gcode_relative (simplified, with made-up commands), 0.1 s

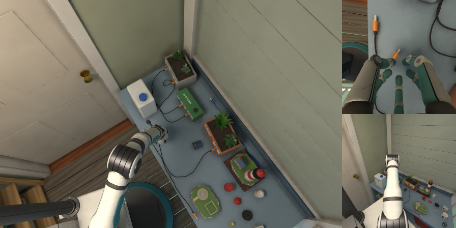R 411 443 70, 4 16 -99, 84 -54 -5, 35, tips 0 -26 147, 24 -8 147, 15 21 147, -15 21 147, -25 -8 147. Base. Camera 418 92 1474, 7 32 -95, 95 -32 -4

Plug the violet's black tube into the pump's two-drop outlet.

G91 G1 X-3.8 Y2.9 Z-10.7 A0.1 B-0.1 C0.1 S35.4
